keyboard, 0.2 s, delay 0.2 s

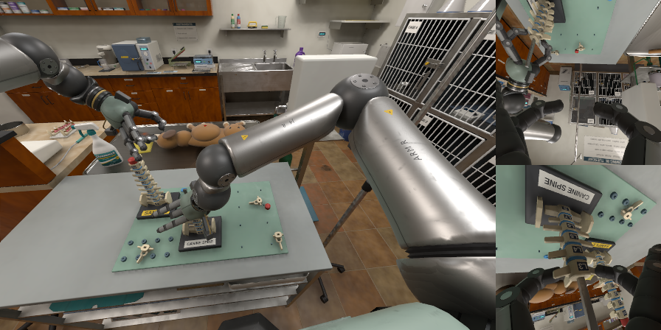R -178 462 299, -45 82 35, -80 -19 -57, 43, tips 0 -31 129, 23 99 132, 0 29 130, -23 101 131. L -263 266 434, 77 64 -1, 1 1 100, 39, tips 0 29 128, 23 -102 129, 0 -27 130, -23 -103 129. Base. Camera 635, 0 67 74, 100 0 0

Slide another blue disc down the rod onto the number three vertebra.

R> a1 r20 w1 x1 index 0 1 -1
